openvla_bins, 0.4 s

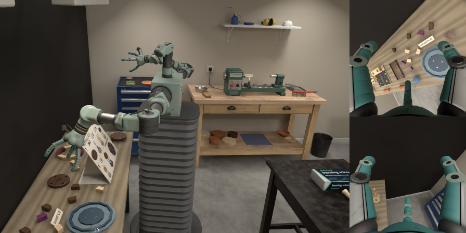R -370 -437 2236, -95 4 30, 30 -5 95, 142, tips 0 -82 147, 71 41 147, -71 41 147. L -509 197 1289, -52 85 5, -5 -9 99, 138, tips 0 77 147, 66 -38 147, -66 -38 147. Base. Camera 1014, 4 -93 -37

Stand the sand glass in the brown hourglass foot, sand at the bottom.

128 128 128 128 128 128 255 128 128 128 128 128 128 128 128 128 168 173 103 130 93 114 247 128 128 128 128 128 128 128 128 128 128 128 128
